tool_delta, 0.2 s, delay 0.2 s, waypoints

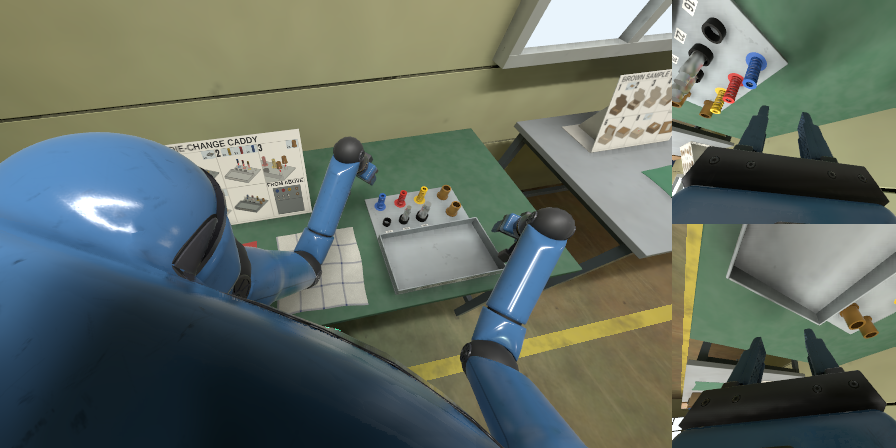R 513 628 365, 27 87 42, -84 0 54, 56. L 100 604 571, 31 85 43, -78 -3 63, 43. Base. Camera 760, 0 85 53, 100 0 0

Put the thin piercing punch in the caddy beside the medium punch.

R500502497500500500500 L502502498501500500500 B456546498
